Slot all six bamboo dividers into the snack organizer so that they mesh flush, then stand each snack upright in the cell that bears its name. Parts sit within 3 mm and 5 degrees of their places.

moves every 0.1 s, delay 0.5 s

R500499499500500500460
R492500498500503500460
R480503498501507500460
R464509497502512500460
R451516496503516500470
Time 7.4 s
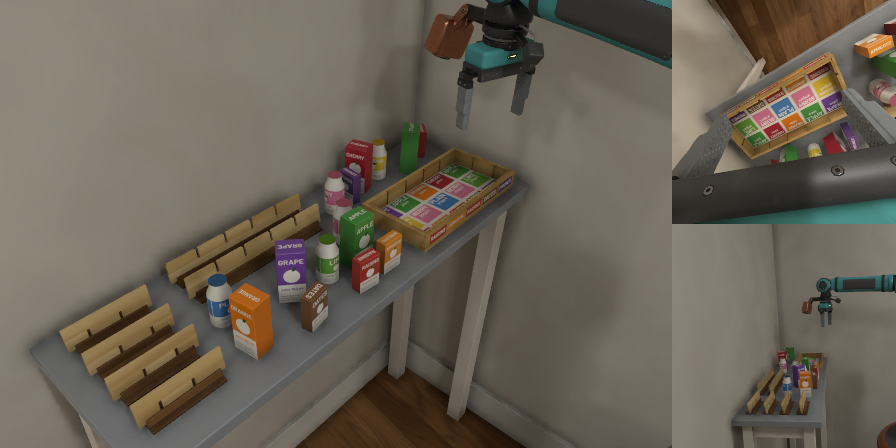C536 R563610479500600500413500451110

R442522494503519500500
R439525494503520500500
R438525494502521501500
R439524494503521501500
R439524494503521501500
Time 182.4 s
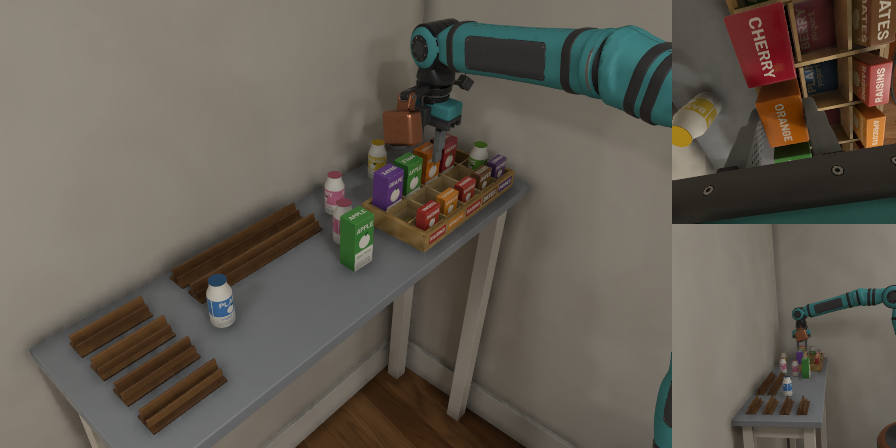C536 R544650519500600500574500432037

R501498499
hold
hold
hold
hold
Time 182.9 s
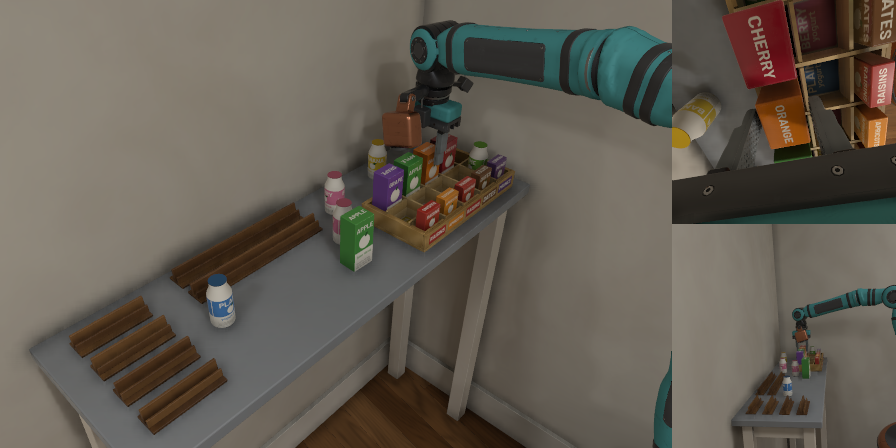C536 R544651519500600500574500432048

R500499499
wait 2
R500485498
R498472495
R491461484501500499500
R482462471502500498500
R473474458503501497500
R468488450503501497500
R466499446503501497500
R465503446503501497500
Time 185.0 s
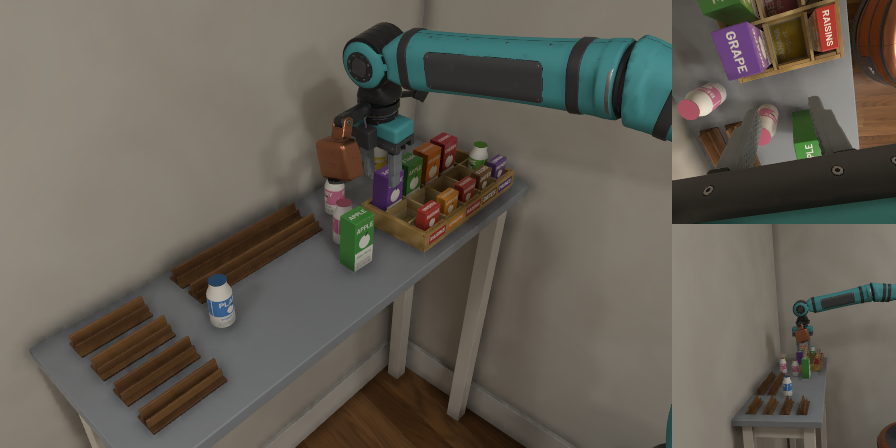C536 R515640474510599510572500430048

hold
hold
hold
hold
R502498500
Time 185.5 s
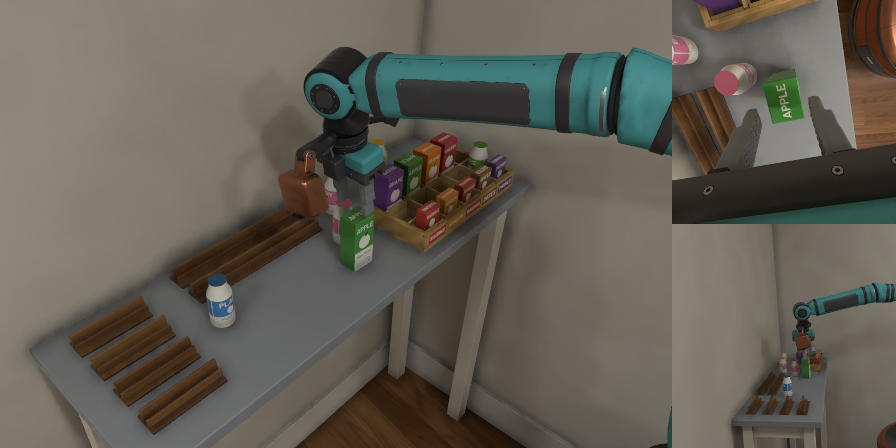C536 R506642460513598513571500430048

hold
hold
R502499500
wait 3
R501511500
R502522501500501501500
R502526501
R502520501500501500497
R501512500500500500500
R501506499500500500497
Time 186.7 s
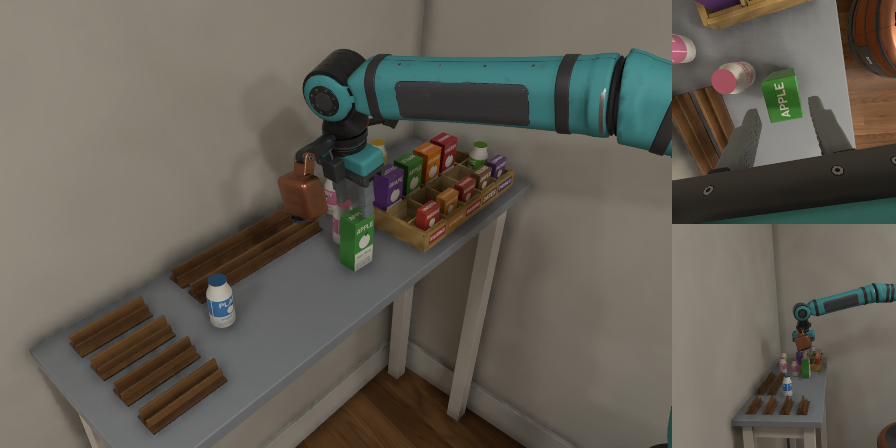C536 R506643460513598512571500430048

hold
R501499499500500500497
hold
R501499500500500500497
hold
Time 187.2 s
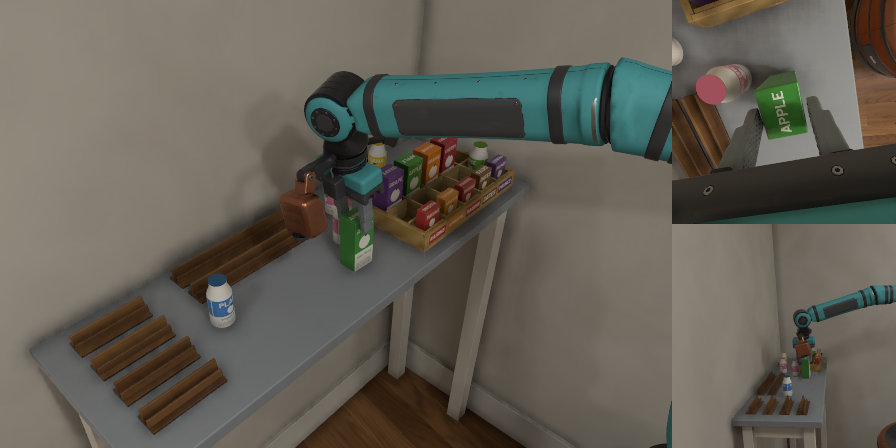C536 R506652460513598512570500429042

R501496500500500501497
R501486500
R501471500500500500497
R502454499
R502442500
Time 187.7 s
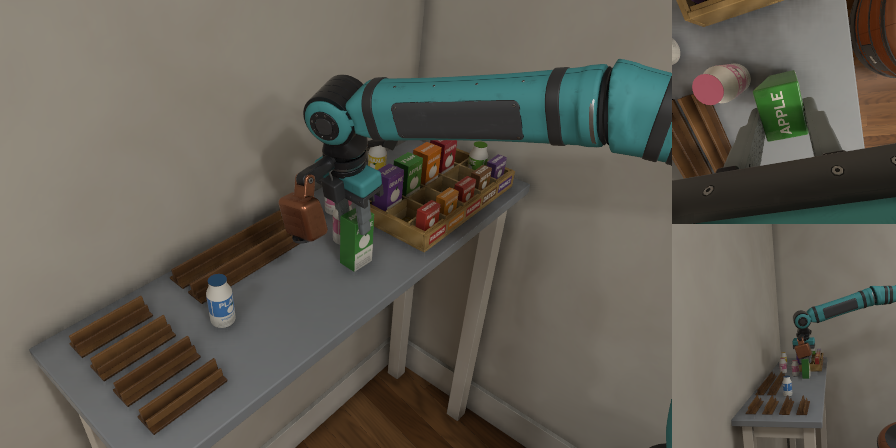C536 R506652460513598512570500429038

R505437505
R510438512
R518445523
R526455533501499500500
R533469543
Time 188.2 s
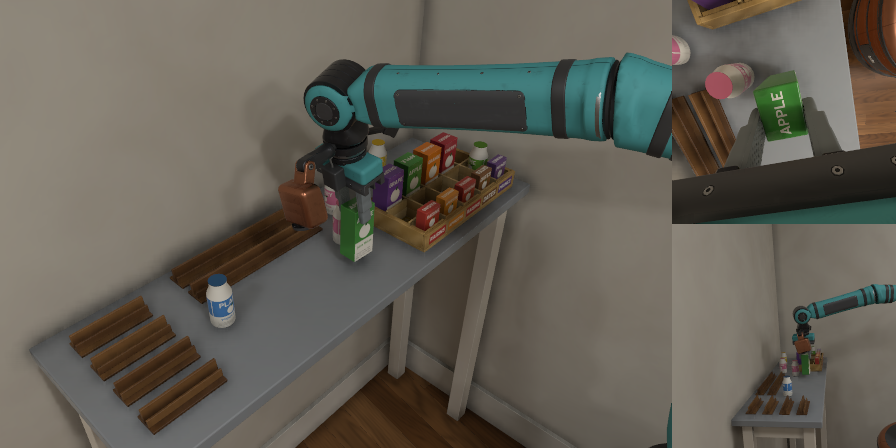C536 R506642460512599512570500429037

R537482548
R539491550
R540496551
R540498552500499499500
R540499552
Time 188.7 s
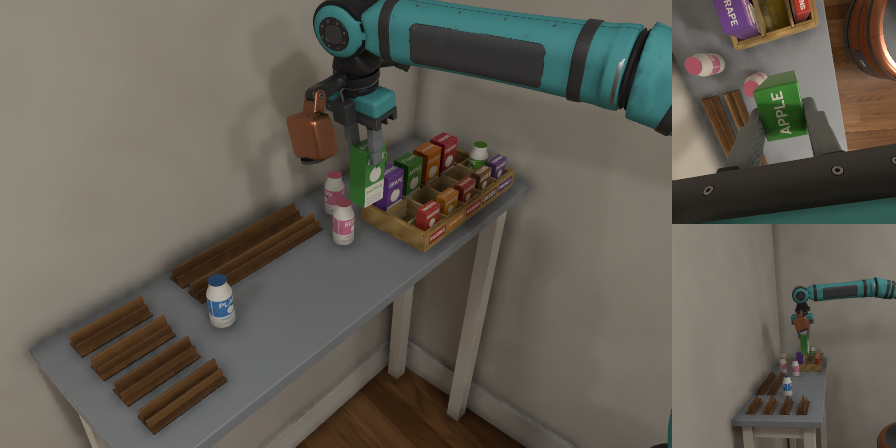C536 R513618469512599512571500429037

R540499552
R540499552501499500500
R540499552
R539499552
R539499552
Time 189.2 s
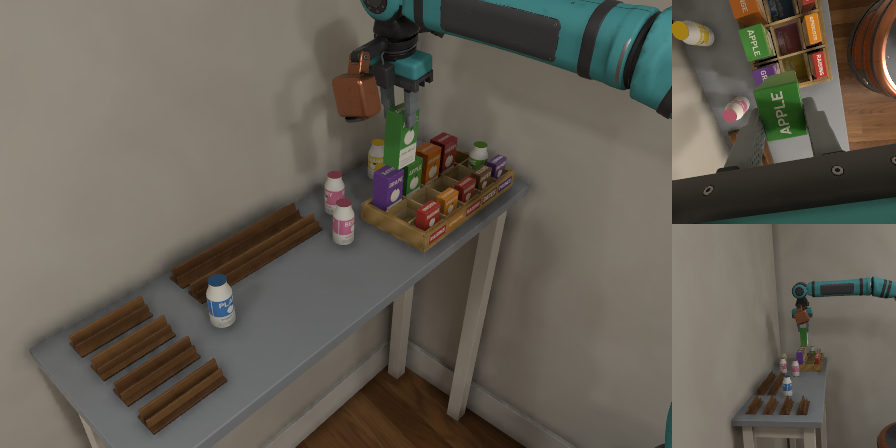C536 R529615492512599512572500430037

R539499551
R540500552500499499500
R538502550
R532516542
R523530531
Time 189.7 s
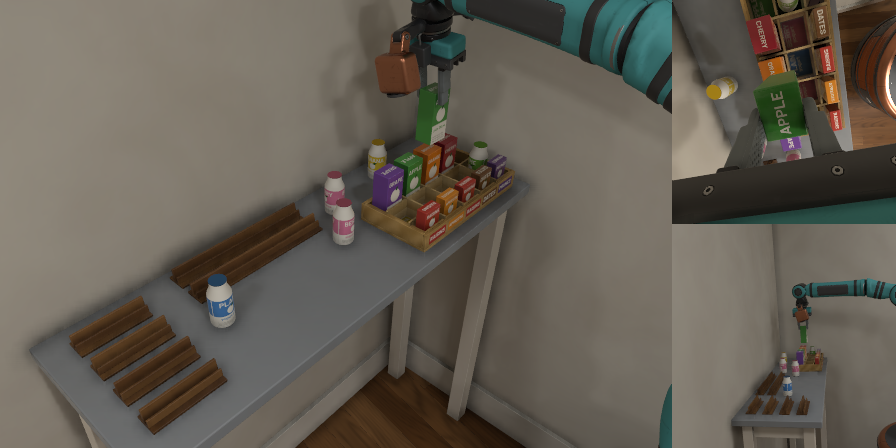C536 R546615515512599512572500431037

R513544517
R505548506
R502542500
R501531498
R500516498
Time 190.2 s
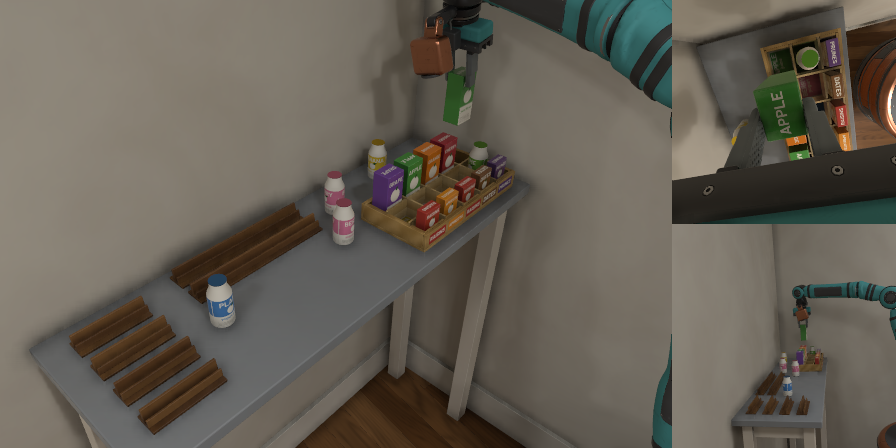C536 R562618537512599512573499432037

hold
hold
R500498499
hold
hold
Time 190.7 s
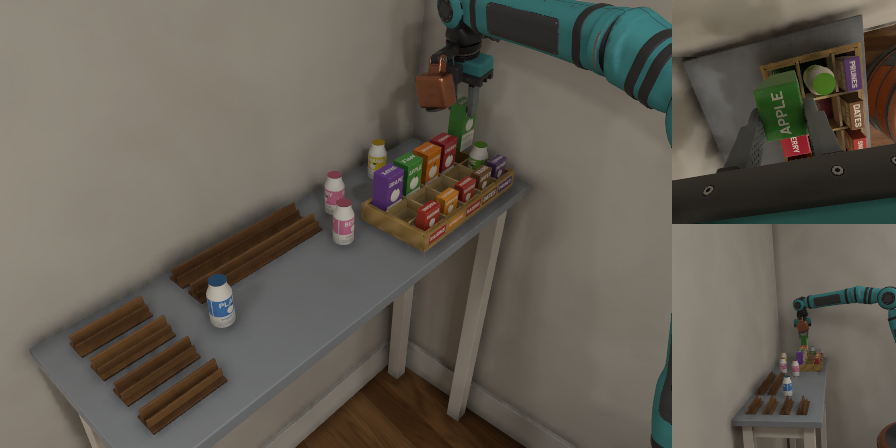C536 R564636540513598512573499432037

hold
hold
R500498498
hold
hold
R500498499
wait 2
R500510499
R500521500
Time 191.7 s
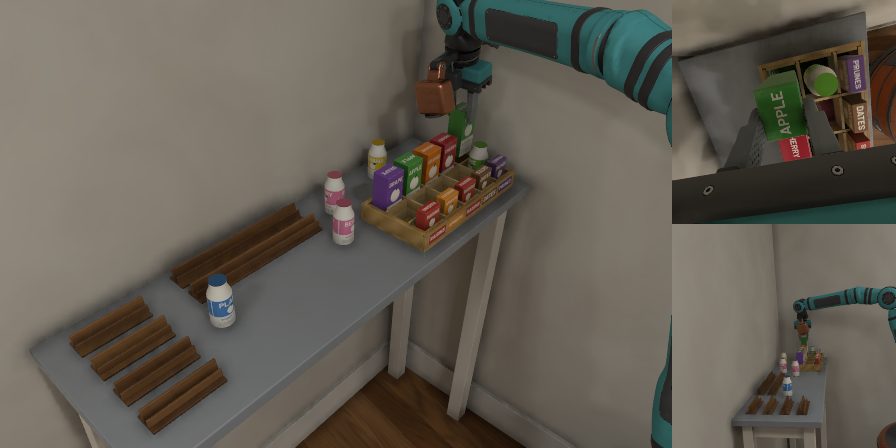C536 R564637540512598512573499432037

R500528500
R501526499
R501520499
R501514499
R500507499
R500503499
hold
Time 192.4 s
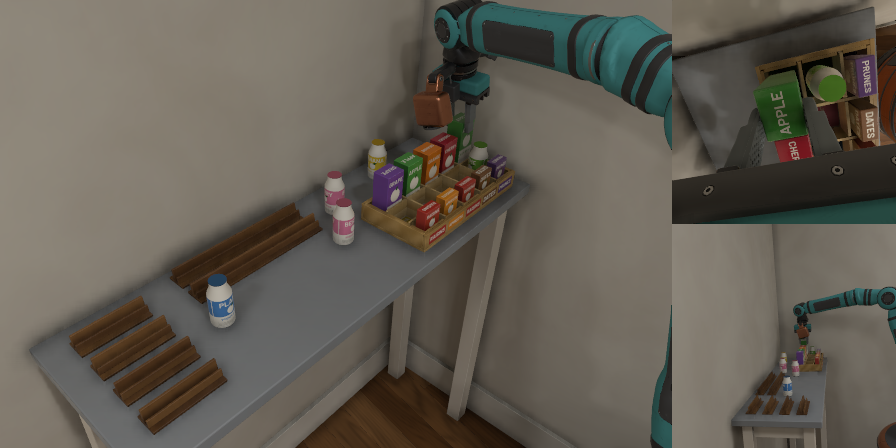C536 R564646540513598512573499432037

R500501499500499500511
hold
hold
hold
hold
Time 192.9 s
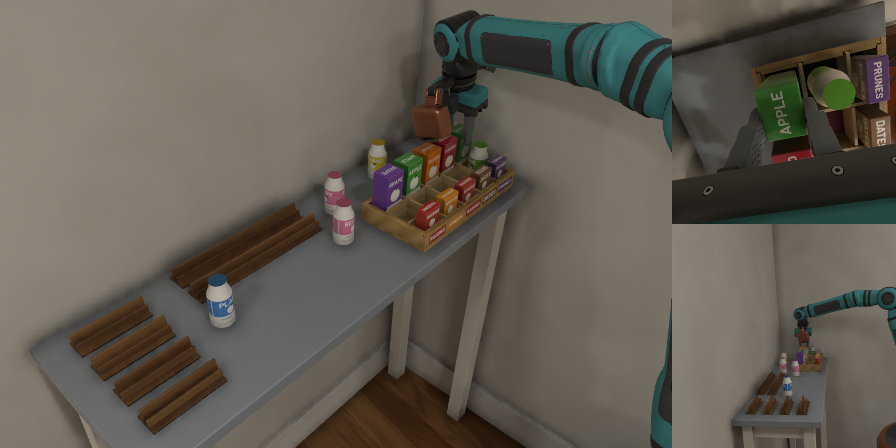C536 R564650540512598513573499432037

hold
R500487499
R499475499500501501500
R490463498499502504500
R479462498497504507500
R465476497494507510500
R455493497491509512503
R449506497490510514500
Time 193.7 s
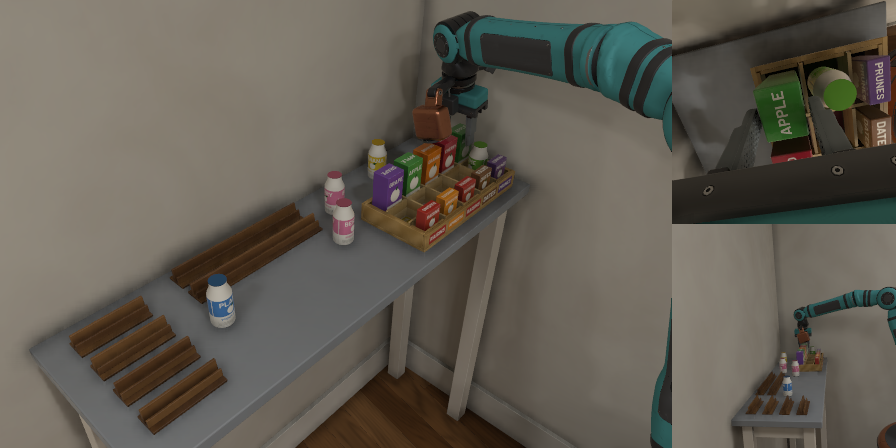C536 R564649540512598513574499432048

R448509496490510515500
R448510496489510515500
R449510496489509515500
R450511497489509514500
R453510496489508513500
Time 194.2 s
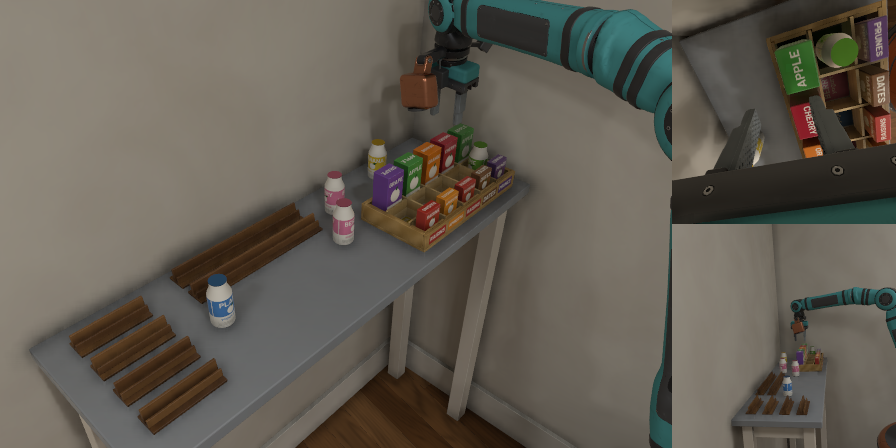C536 R551639539501600504567503426051

R463510497491507510500
R474509498494505507500
R487507498497503504500
R495503498
hold
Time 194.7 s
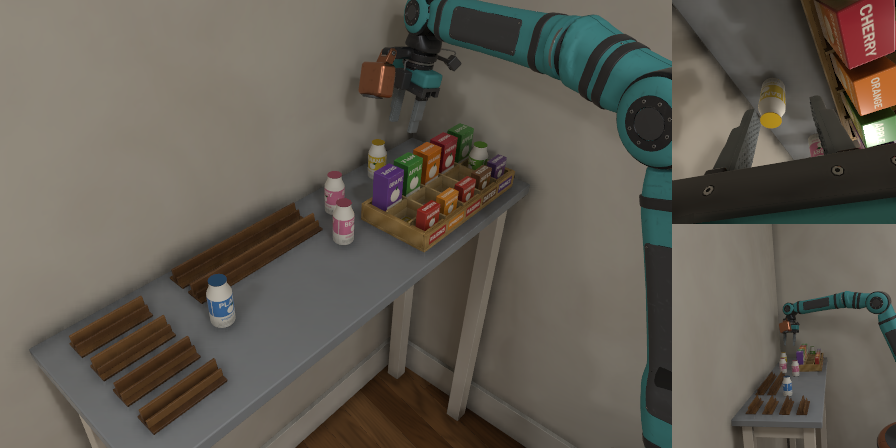C536 R529643538479597489554503416051

R500498499
hold
R500501500
R501516500
R501532500
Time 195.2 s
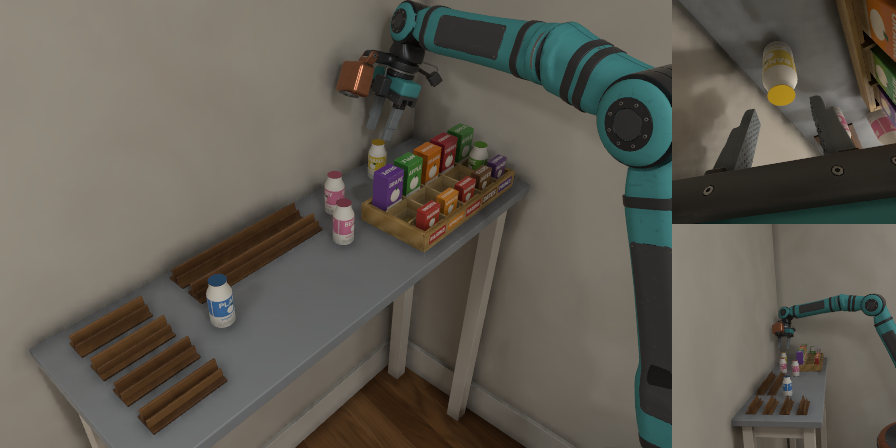C536 R520647537470594484549500413051

R501537500
R500531500500500500497
R501518499
R500508499500500500497
R501502499
R500500499500500500497
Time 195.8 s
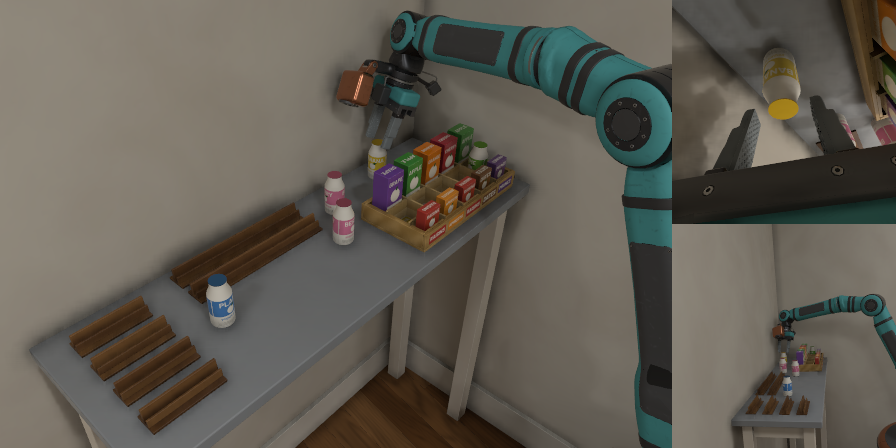C536 R520656538470594483549500413051

hold
R500499499500500500497
hold
R501496499500500500497
R501484499
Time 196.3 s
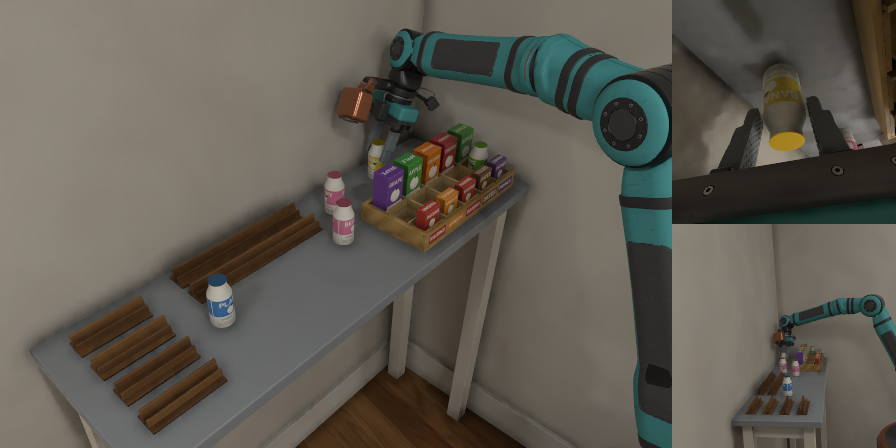C536 R520661538470594483549500413042

R501469497500501500497
R502452493500502500500
R503443487500504500497
R505440479501508499500
R507444471501512499500
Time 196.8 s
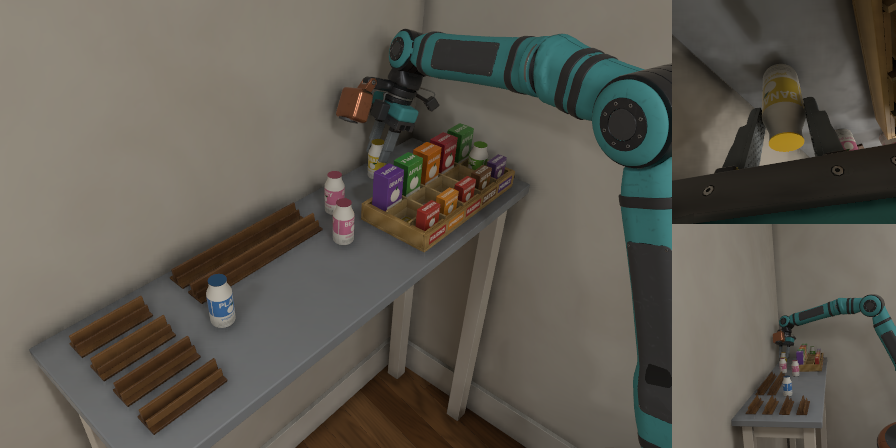C536 R520660538470594483549500413039

R509453461501516499500
R511463454500519499500
R512475450500521499500
R512483448500521500500
R512489448501521500500
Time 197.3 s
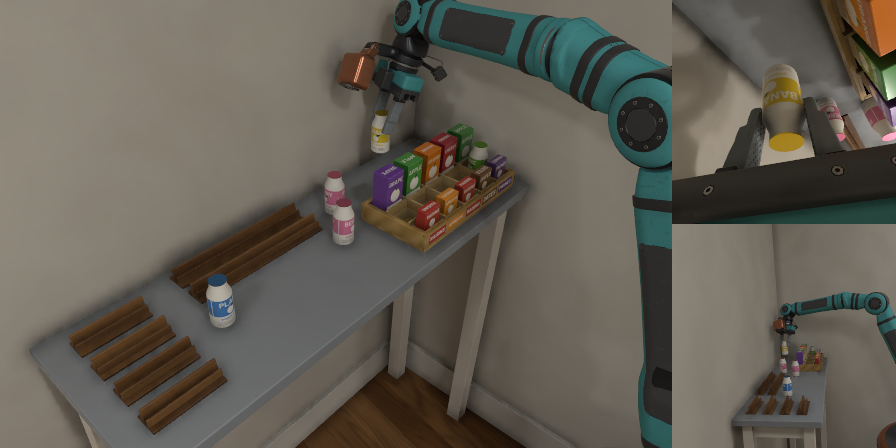C536 R521637531470594486541500409039

R512492448501521501500
R513493448500521501500
R513497449500521502500
R511511455500518502500
R509527464500515502500
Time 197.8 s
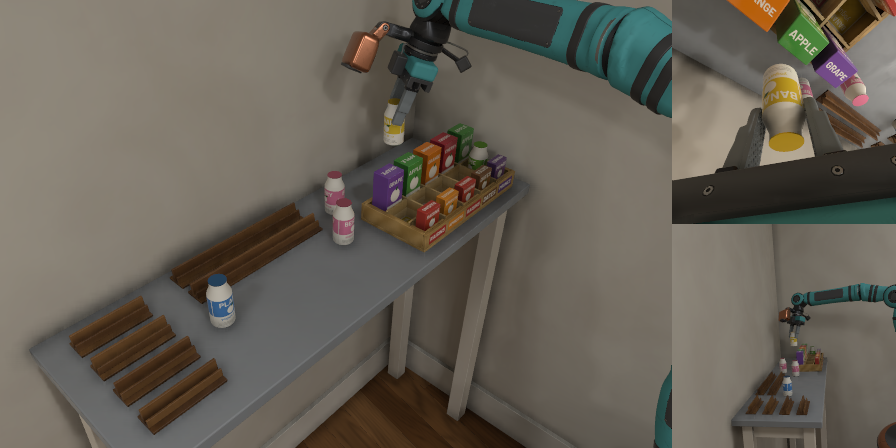C536 R526626510468595497511500401039

R505542479500509501500
R503547490
R501542497
R501530499
R501516499
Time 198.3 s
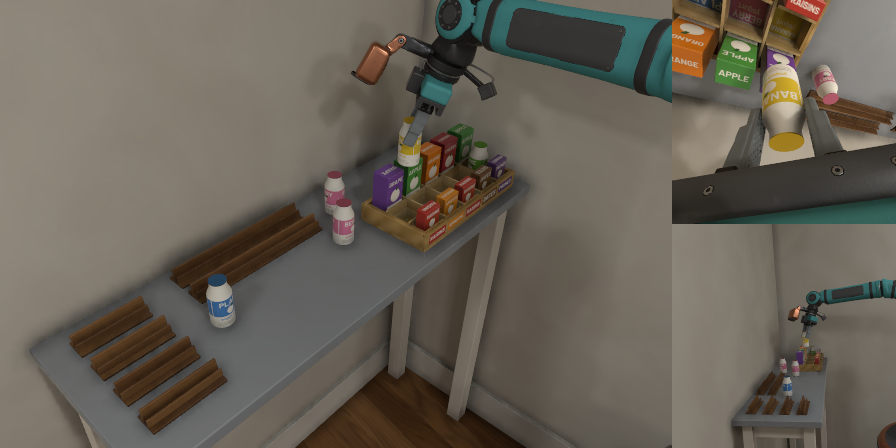C536 R531629489466594507481501402039

hold
hold
hold
R501510500
R501521500
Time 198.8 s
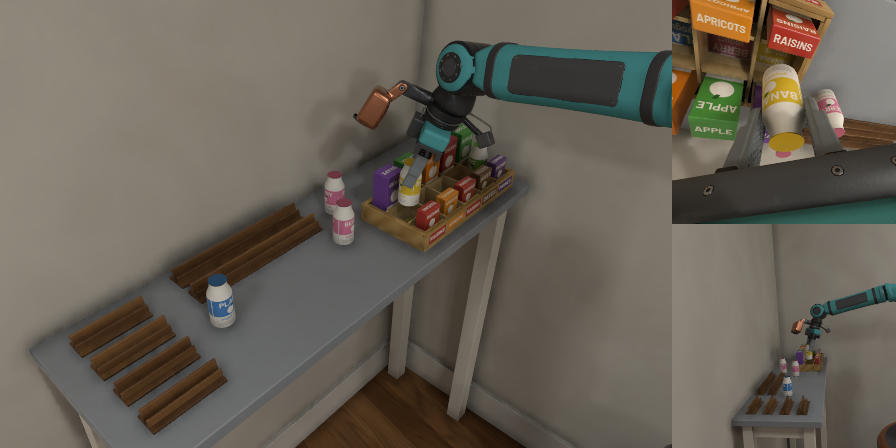C536 R532646487466594508478500403039

R501528499
R501526499
R501520499
R501514499
R501508499
R501504499
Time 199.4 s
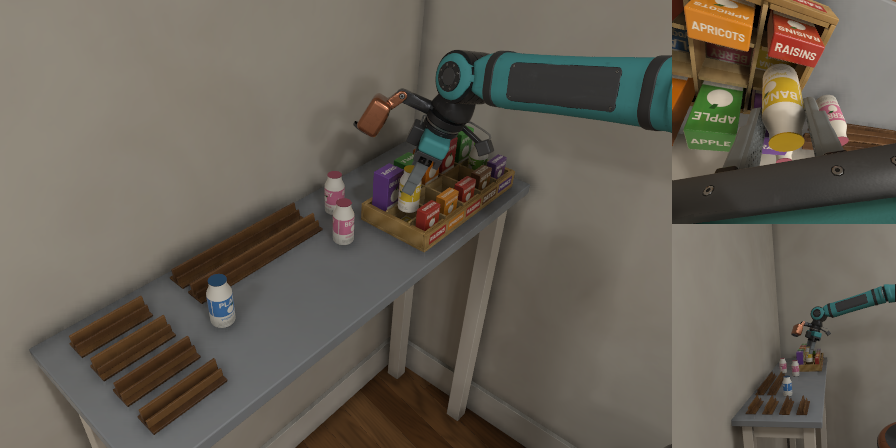C536 R532651487466594508478500402039

hold
R501501500500500500511
hold
hold
hold
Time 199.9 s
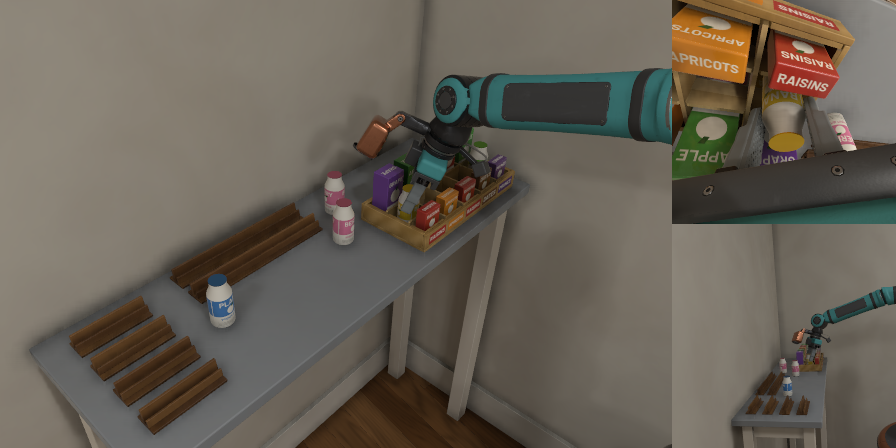C536 R532659487466594508478500403039

R500498499
hold
hold
hold
R501485499
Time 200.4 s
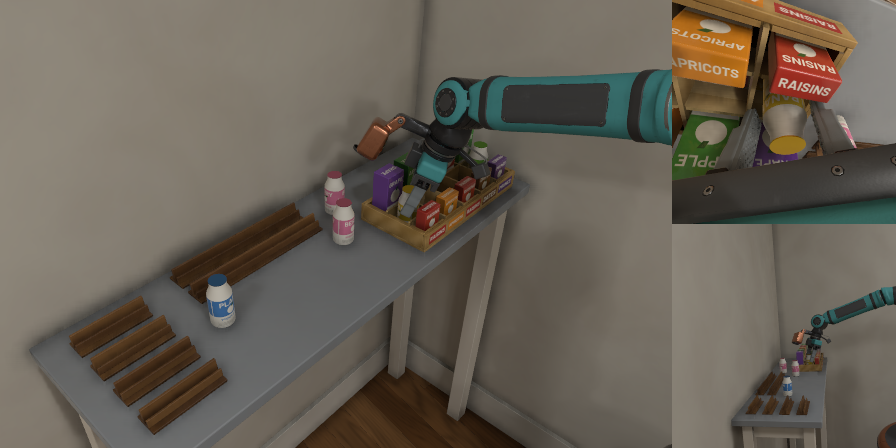C536 R532659487466594508478500403050

R501470499
R500451499
R497444498500500499500
R483453494498501494500
R466470489497501489500
R451492486496502485500
R445506484495502483500
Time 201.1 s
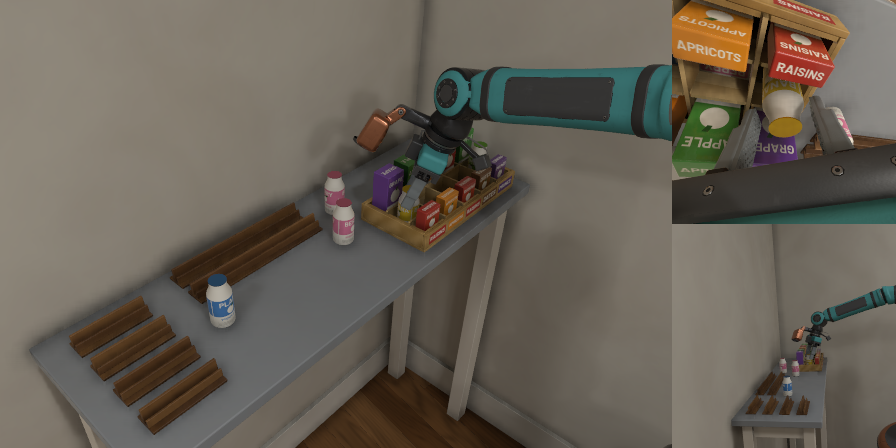C536 R532651487466594508478500403050

R446515483495502483500
R450518484496502484500
R462518487497501488500
R476516491498501493500
R490510496
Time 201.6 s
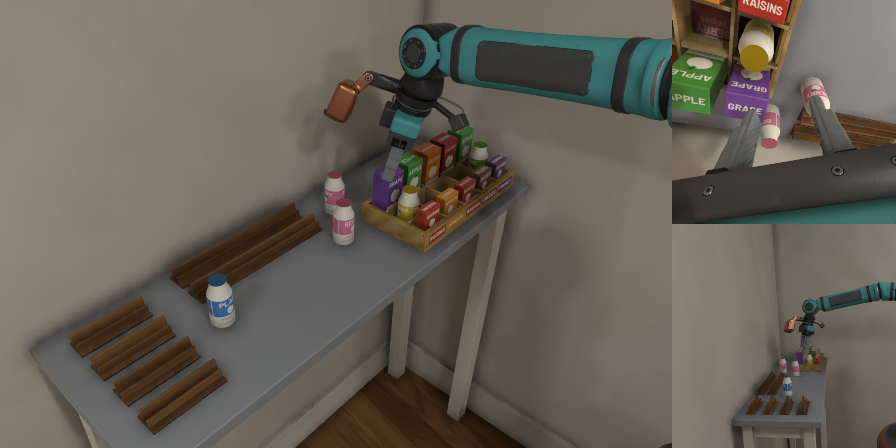C536 R517639483482598505476500403050

hold
R501500499500500500500
hold
hold
hold
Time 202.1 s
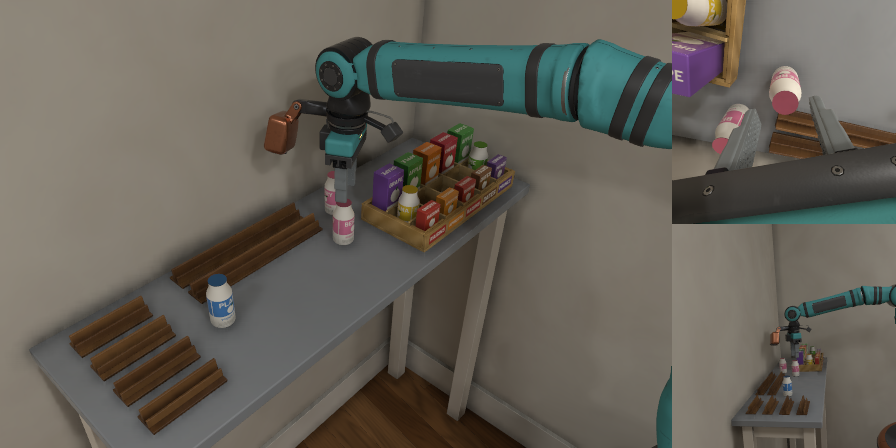C536 R501647478500600500474500404050

hold
hold
R502498501
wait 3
R502515500
R502530500
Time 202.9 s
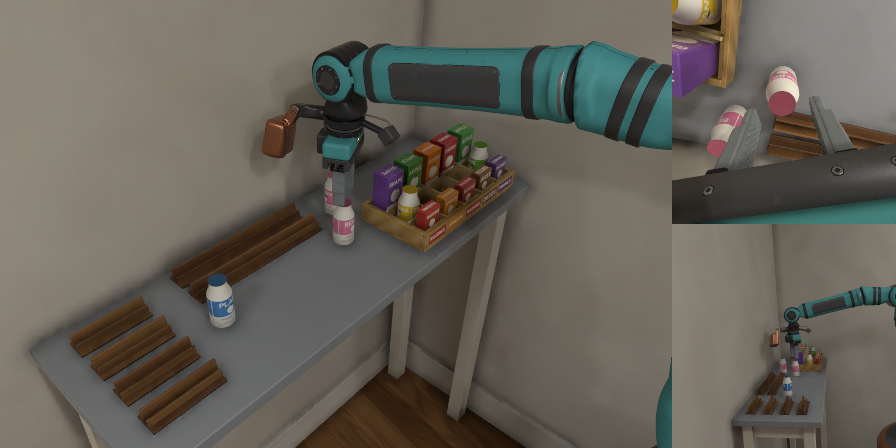C536 R501648478500600500474500404050

R502537500
R501529500500500500497
R502517500
R501508500500500500497
hold
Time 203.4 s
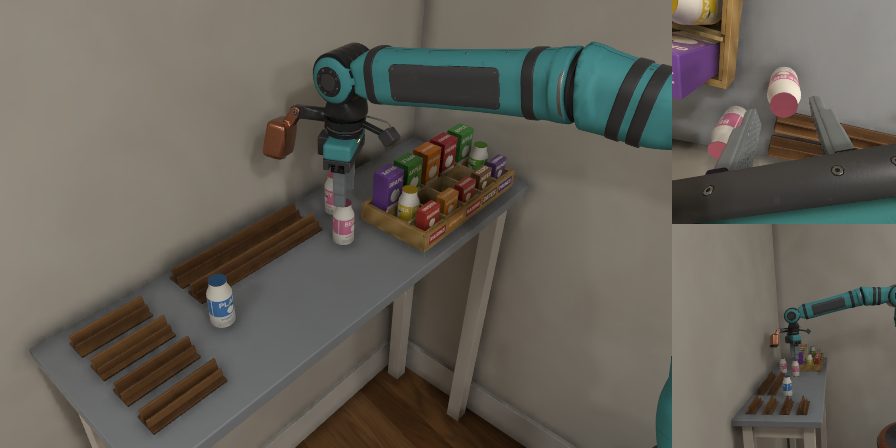C536 R502652478500600500474500404050

R501499500500500500497
hold
R501498499500500500497
hold
R501499499500500501497
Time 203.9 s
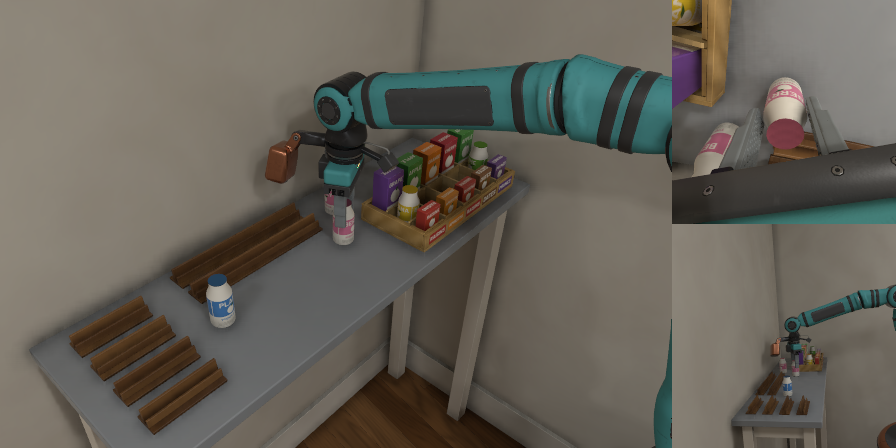C536 R502661478500600500474500404044

hold
R502491500
R502477500500500500497
R504459501
R507445502
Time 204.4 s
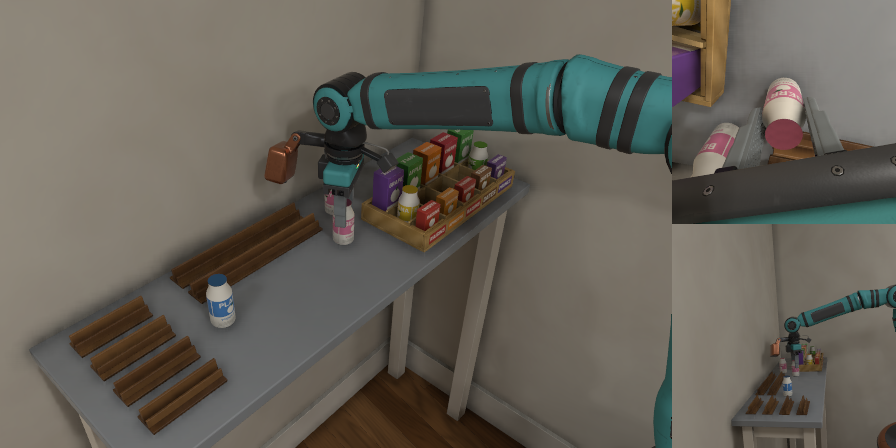C536 R501661478500600500474500404039

R512439505
R518438508
R526444512500499500500
R535451516
R545463520500498500500
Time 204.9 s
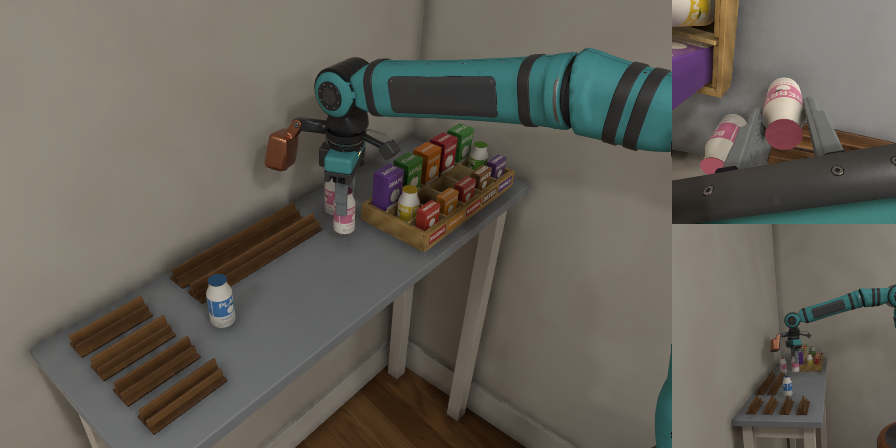C536 R502650479500600500474500404039

R553476524
R557489525500498499500
R558498526
R554510524500498499500
R548523522
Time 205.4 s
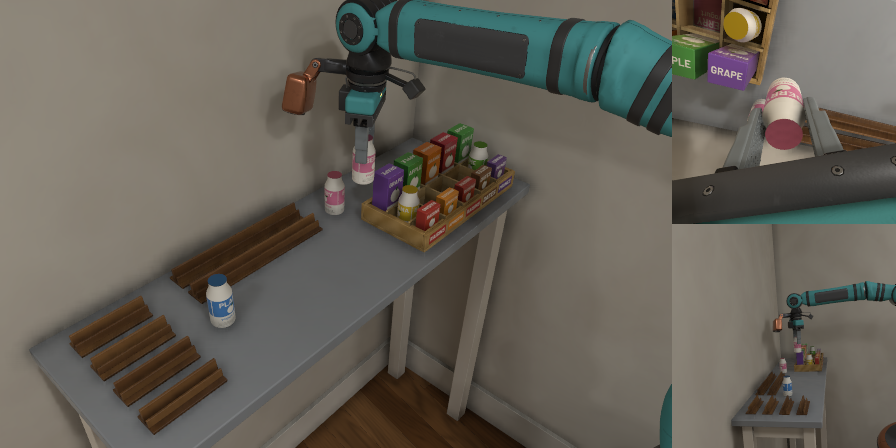C536 R514626484500600500475500403039

R535537516
R521546509
R510545503
R504537501
R501523500
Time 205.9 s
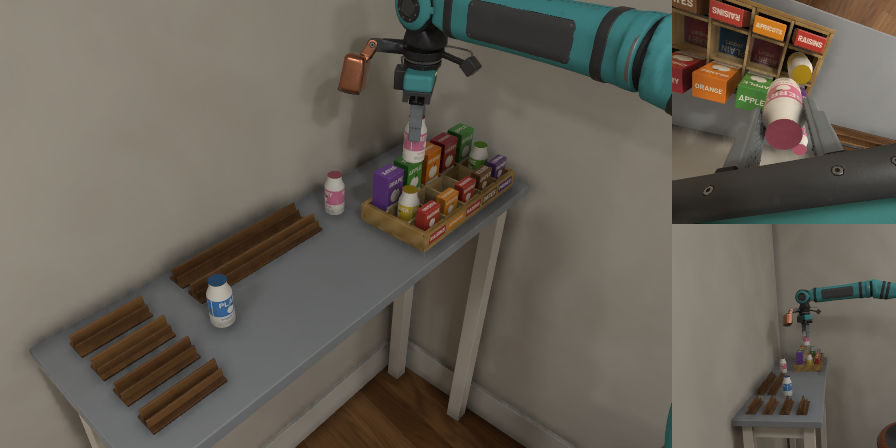C536 R538627496500600500478500403039

R500511499
hold
hold
hold
hold
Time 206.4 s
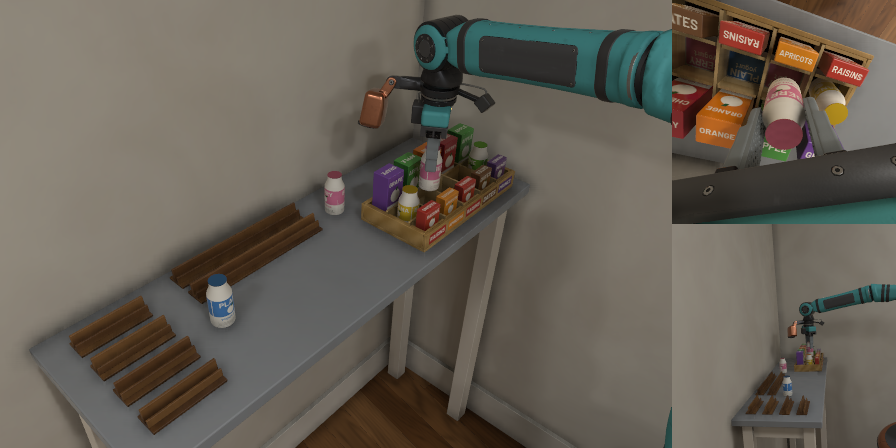C536 R544645499500600500478500403039

hold
hold
R500499499
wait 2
R501510499
R501521499
R501528499
R500526499
R500520499
R500514499
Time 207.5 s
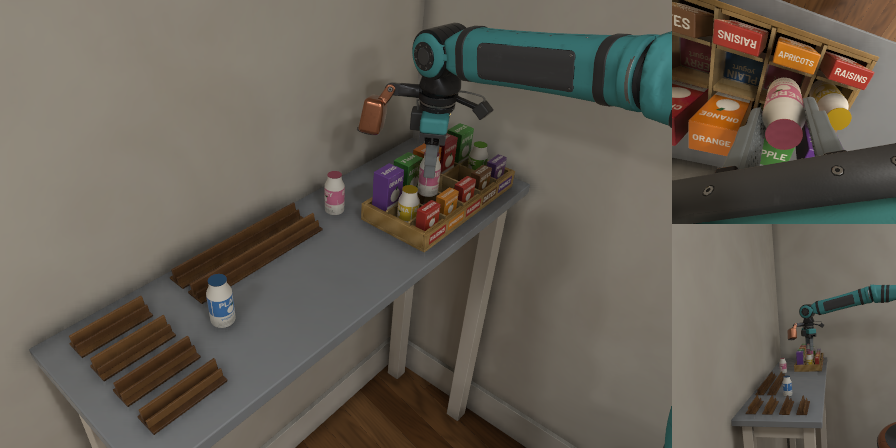C536 R543646498500600500478500403039

R501508499
R501504499
hold
R501501500500500500511
hold
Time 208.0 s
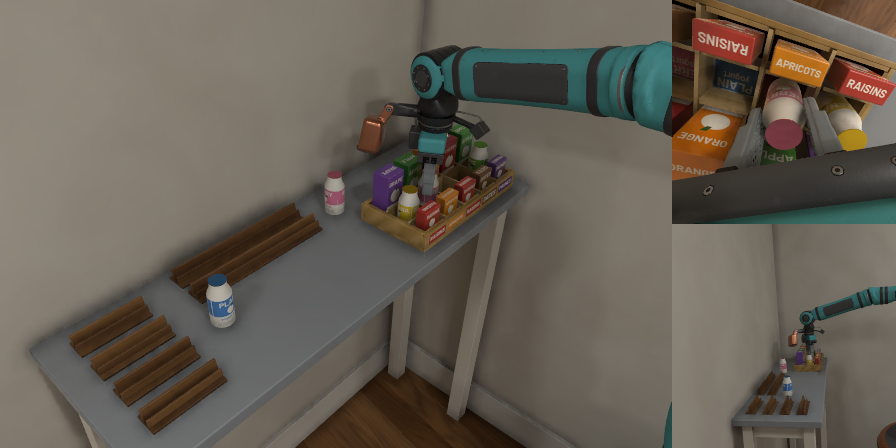C536 R543657498500600500478500403039

hold
hold
hold
hold
R500486499
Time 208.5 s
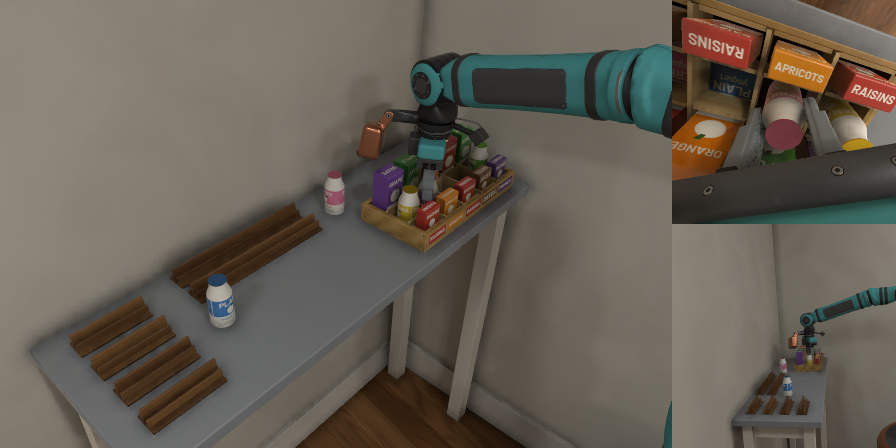C536 R543659498500600500478500402050

R500471499
R498454497
R494446494
R482451484
R469464474
R458482464
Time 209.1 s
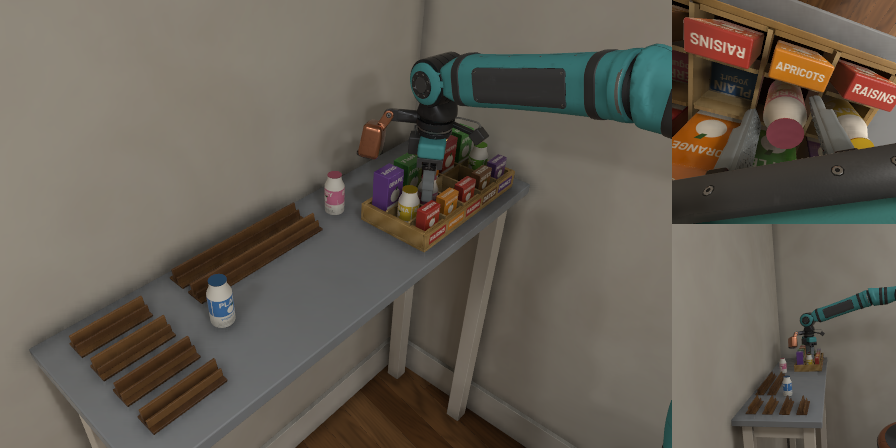C536 R543656498500600500478500403050

R453495460
R451502459500501501500
R450504459
R450504458
R450504458
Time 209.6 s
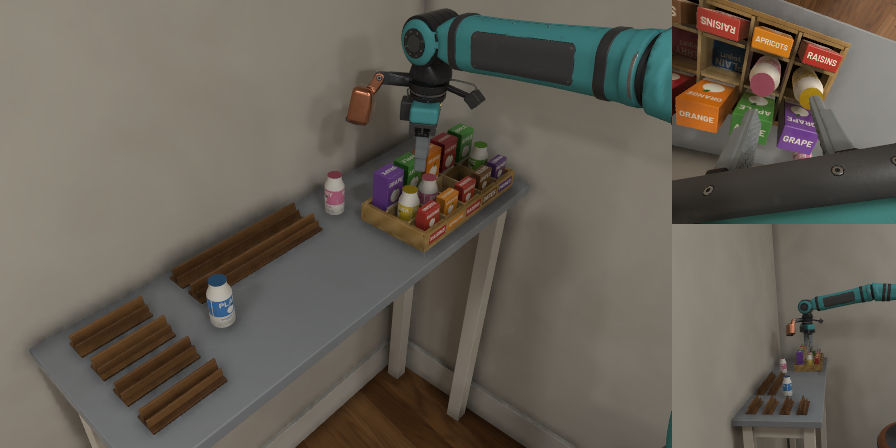C536 R534638490501600500478500403050

R451505458500501500500
R451505459
R451506459
R451505459499501501500
R451505459
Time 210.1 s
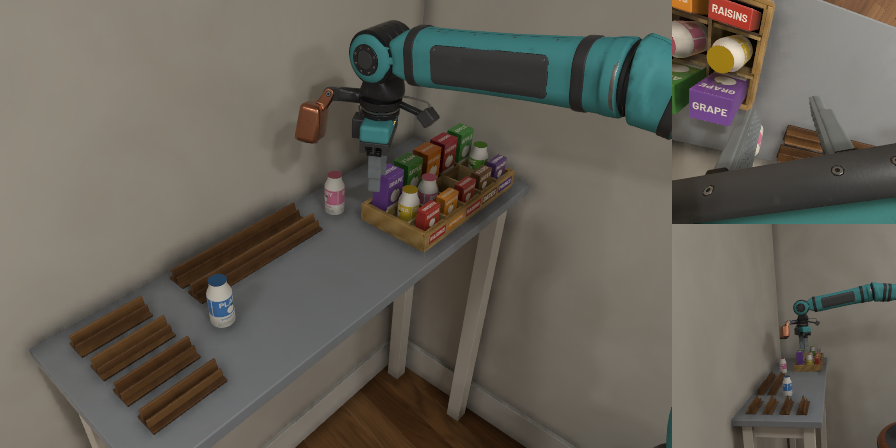C536 R512639472500600501477501403050

R451504459
R452504458
R452504458500501501500
R452504459
R451504459
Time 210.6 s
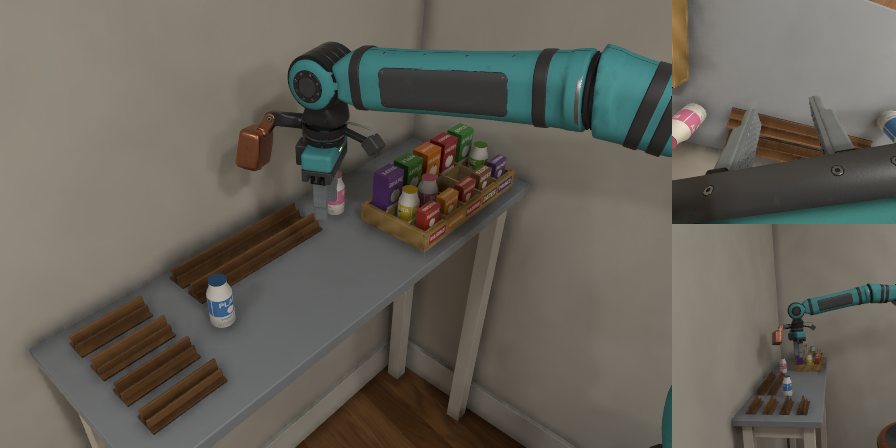C536 R489642454501600500475501403050

R452505460
R455505462
R465505470
R476506479499501501500
R488504489
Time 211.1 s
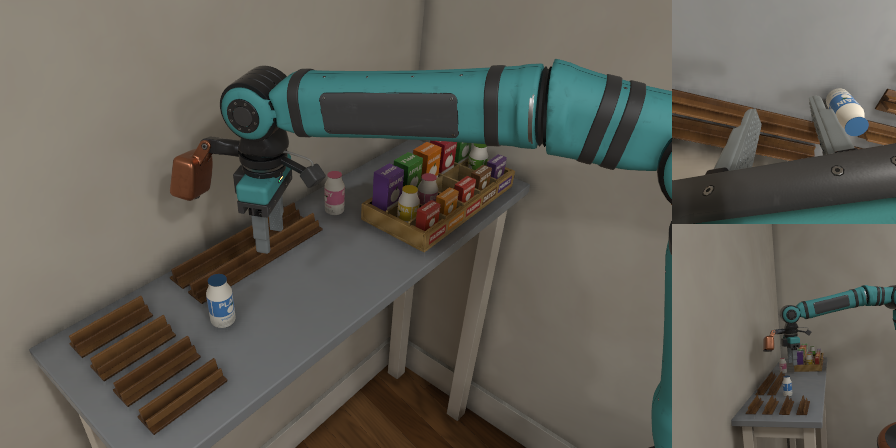C536 R467644435500600501474501403050

hold
R501499499500500500500
hold
R501499499
R501501499
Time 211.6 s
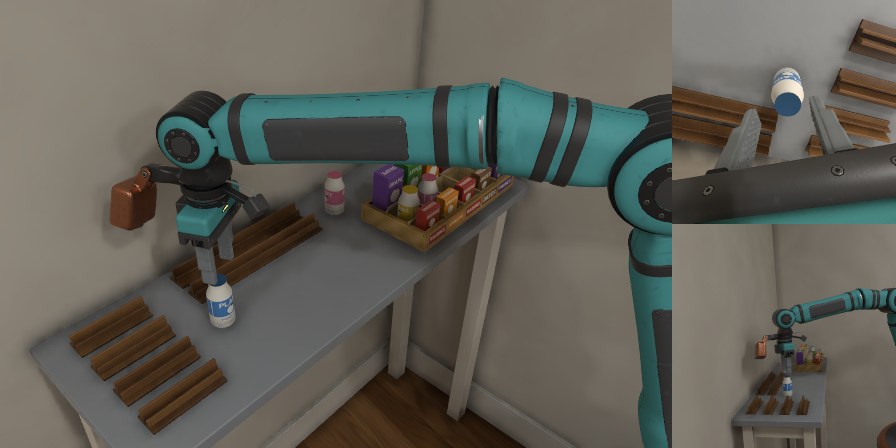C536 R452648423500600500474500404050

R502515500
R503529502
R502534502
R502528501500500500497
R501517499
R502508499500500500497
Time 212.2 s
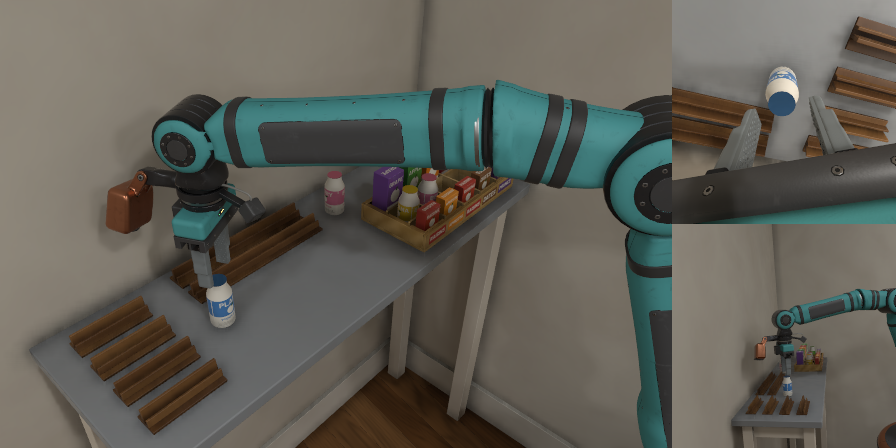C536 R452648422500600500474500404050

hold
R501499500500500500497
hold
R501498500500500501497
hold
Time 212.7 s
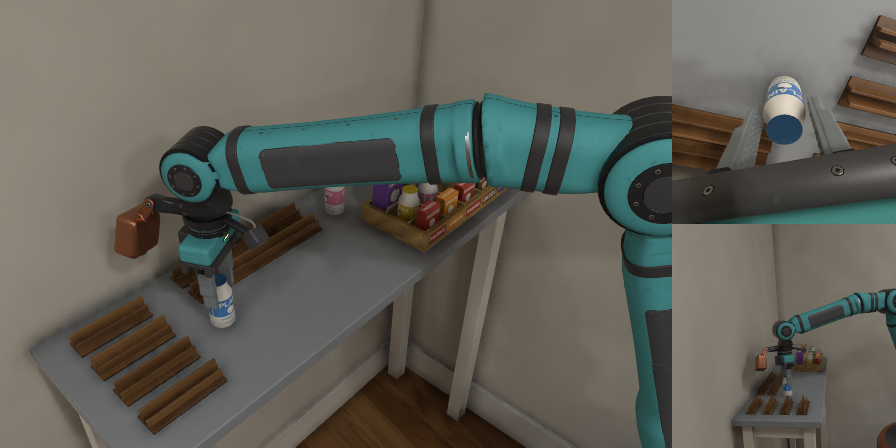C536 R452660423500600500474500404044

R502499500500500500497
hold
hold
R502483500500500500497
R504467502
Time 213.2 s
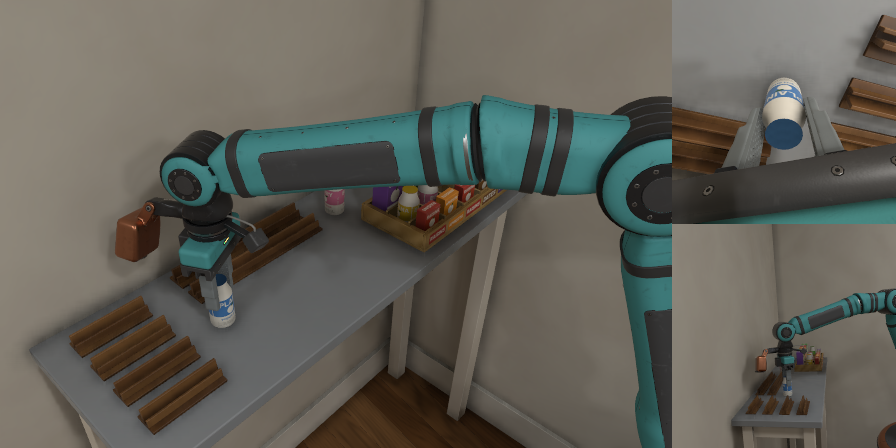C536 R452661423500600500474500404040

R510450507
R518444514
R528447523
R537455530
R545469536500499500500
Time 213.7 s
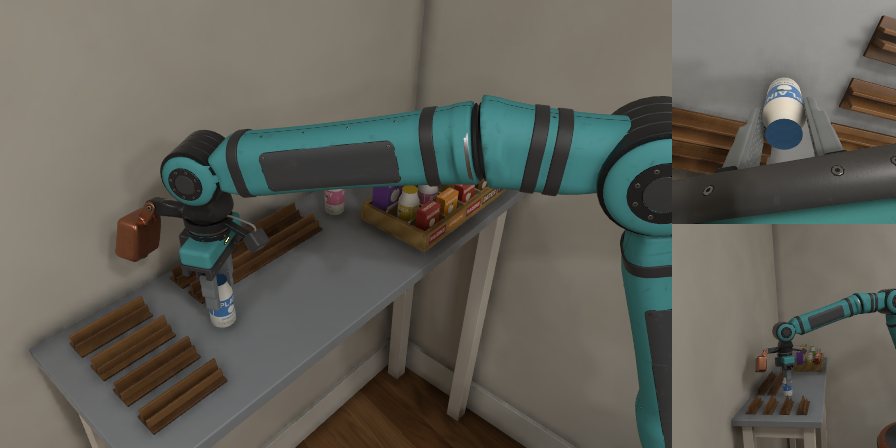C536 R452659423501600500474500404039

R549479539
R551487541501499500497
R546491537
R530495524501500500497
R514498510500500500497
